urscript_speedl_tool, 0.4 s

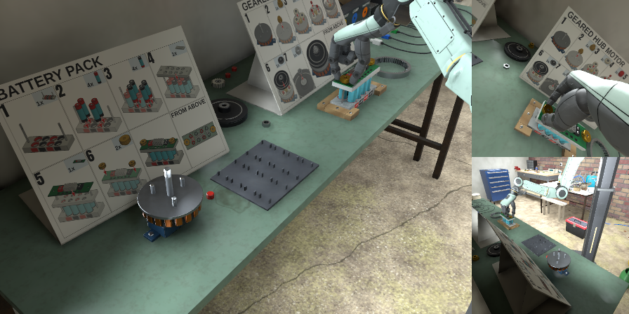R 273 543 1071, 0 100 0, -77 0 64, 11, tips 19 36 149, 22 77 150, 9 54 88, -13 49 79. Base. Camera 642, -1 60 80, 100 1 0

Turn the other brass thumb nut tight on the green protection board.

speedl(in_tool([0.000, 0.000, 0.000, 0.00, 0.00, 0.00]), a=5)
rq_move(216)
set_thumb([-0.019, -0.018, 0.003])
set_index([0.010, 0.018, 0.001])
set_middle([0.000, 0.000, 0.000])
set_ring([0.000, 0.000, 0.000])
set_base([0.000, 0.000, 0.000])
